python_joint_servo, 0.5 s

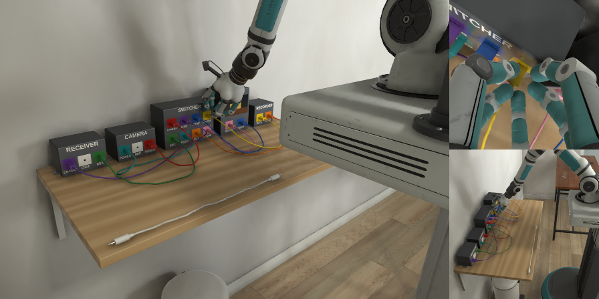R joints 12 42 110 133 17 -33, 704 -79 1037, 65 8 -76, -21 -94 -28, 21, tips 0 -21 147, 20 -2 146, 5 13 147, -18 12 147, -22 -3 146. Torso joints 862. Base. Camera -161 588 1336, 71 -59 -38, -63 -77 1
arm.servo_j([0.205, 0.729, 1.922, 2.314, 0.290, -0.571])
arm.gripper.move(0.021)
arm.move_thumb(0.000, -0.021, 0.147)
arm.move_index(0.020, -0.002, 0.146)
arm.move_middle(0.005, 0.013, 0.147)
arm.move_ring(-0.018, 0.012, 0.147)
arm.move_little(-0.022, -0.003, 0.146)
torso.move(0.862)
base.move(0.000, 0.000, 0.000)

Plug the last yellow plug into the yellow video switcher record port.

arm.servo_j([0.210, 0.685, 1.966, 2.312, 0.292, -0.572])
arm.gripper.move(0.028)
arm.move_thumb(0.000, -0.023, 0.147)
arm.move_index(0.023, -0.007, 0.147)
arm.move_middle(0.011, 0.018, 0.147)
arm.move_ring(-0.016, 0.017, 0.147)
arm.move_little(-0.025, -0.006, 0.147)
